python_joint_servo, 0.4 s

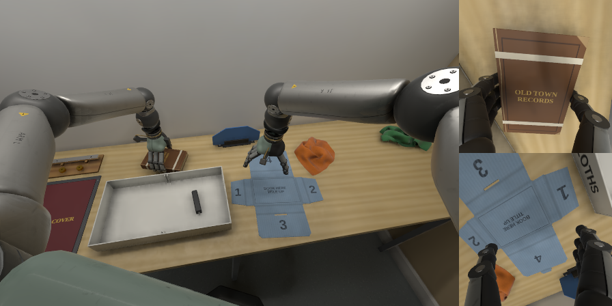R joints 101 -1 -124 70 -60 22 79, 595 -2 116, 0 0 -100, 11 99 0, 126, tips 0 -75 145, 23 74 147, 0 74 147, -23 74 147. L joints 85 46 -114 63 -63 9 -65, 594 440 25, 0 -1 -100, 100 8 0, 106, tips 0 63 146, 23 -61 147, 0 -61 146, -23 -61 146. Torso joints 776. Base. Camera 132 22 699, 63 16 -76, 25 -97 0
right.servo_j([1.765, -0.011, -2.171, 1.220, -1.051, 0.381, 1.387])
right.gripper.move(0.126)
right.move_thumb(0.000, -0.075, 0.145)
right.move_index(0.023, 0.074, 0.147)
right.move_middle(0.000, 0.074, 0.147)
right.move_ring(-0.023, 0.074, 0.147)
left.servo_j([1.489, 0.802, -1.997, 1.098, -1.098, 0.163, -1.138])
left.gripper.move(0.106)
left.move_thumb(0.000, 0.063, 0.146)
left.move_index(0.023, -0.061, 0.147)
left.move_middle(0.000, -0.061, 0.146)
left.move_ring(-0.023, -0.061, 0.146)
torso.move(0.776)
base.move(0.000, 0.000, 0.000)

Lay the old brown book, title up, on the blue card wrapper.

right.servo_j([1.765, -0.012, -2.170, 1.220, -1.052, 0.381, 1.387])
left.servo_j([1.498, 0.805, -1.995, 1.106, -1.110, 0.164, -1.136])
left.gripper.move(0.092)
left.move_thumb(0.000, 0.041, 0.147)
left.move_index(0.023, -0.049, 0.148)
left.move_middle(0.000, -0.048, 0.148)
left.move_ring(-0.023, -0.048, 0.148)
